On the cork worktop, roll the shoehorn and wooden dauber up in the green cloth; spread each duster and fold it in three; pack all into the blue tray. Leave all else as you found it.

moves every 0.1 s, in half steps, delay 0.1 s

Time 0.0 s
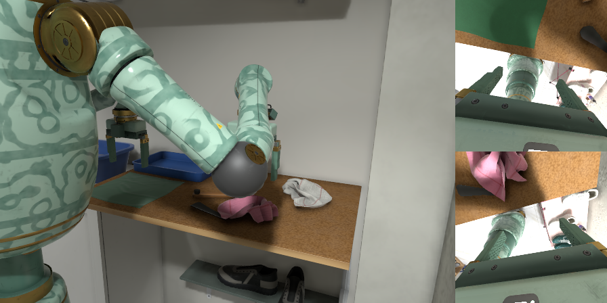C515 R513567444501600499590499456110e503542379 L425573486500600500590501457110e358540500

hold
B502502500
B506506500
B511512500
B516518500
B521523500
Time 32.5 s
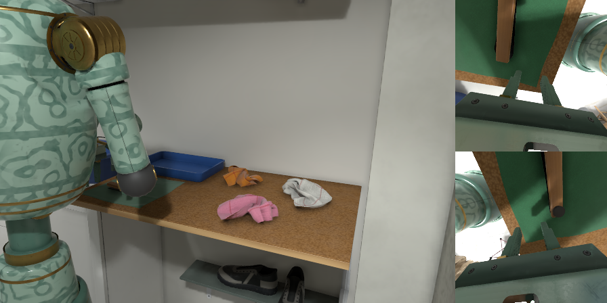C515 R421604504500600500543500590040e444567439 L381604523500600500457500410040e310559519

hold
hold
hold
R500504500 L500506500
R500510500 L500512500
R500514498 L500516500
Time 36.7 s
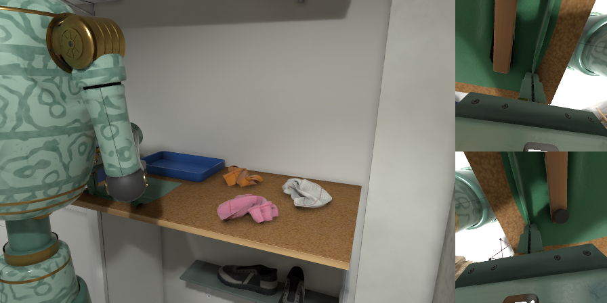C515 R421612503500600500543500590002e440569435 L382611522501600500456500410002e310560516

hold
R502496502498500502500 L500496502496500502500
R502488502494500503500 L500488504494500505500
R502480504490500505500 L502482504490500505500
R502478504488500505500 L502480504488500505500
R503480506485500507500 L503478506487500507500
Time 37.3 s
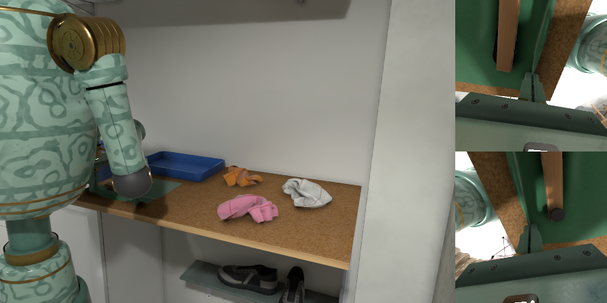C515 R422609504498600495543506590002e442568438 L382609523498600494456494410002e311560518

R503482508481500510500 L503480508483500510500
R505482512479500512500 L505482512477500512500e530486527
R507484513475500512500 L507484513475500512500e535484529
R507486513475500512500 L507486513475500512500e535480531
R507490513475500512500 L507490513475500512500
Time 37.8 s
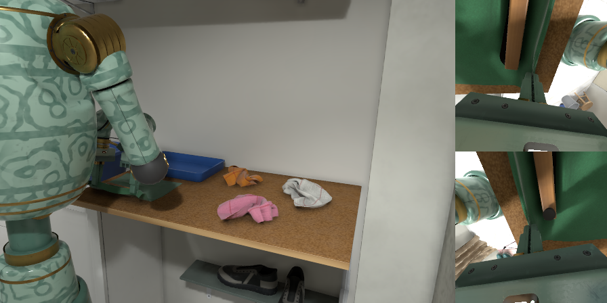C515 R423604507488596475542527587002e450564451 L383604526488596476458473413002e318556525

R505494514477500512500 L507496513475500512500
R505496514477500512500 L507498513477500510500
R507500513477500512500 L507500513477500510500
R507502515477500510500 L505500516479500510500
R507500513479500510500 L507500513479500510500
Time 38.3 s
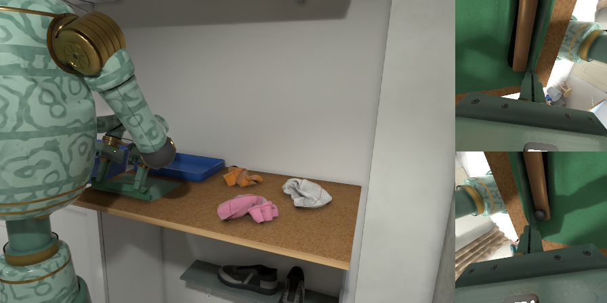C515 R425604511478586454538551578002e453557464 L385603529478586454462449422002e328551531

R505500514483500510500 L507502511481500510500
R505502510487500507500 L505502510485500507500
R505500508488500505500 L503500508490500505500e525482510
Le515486509
L500500500498500502500
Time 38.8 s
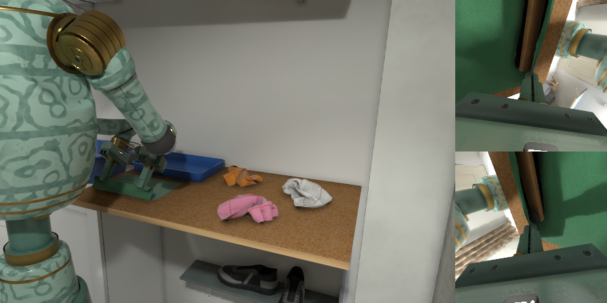C515 R426604514472577442533564569002e451551474 L387604533473577442466436431002e337546534

hold
R500500498
hold
hold
hold
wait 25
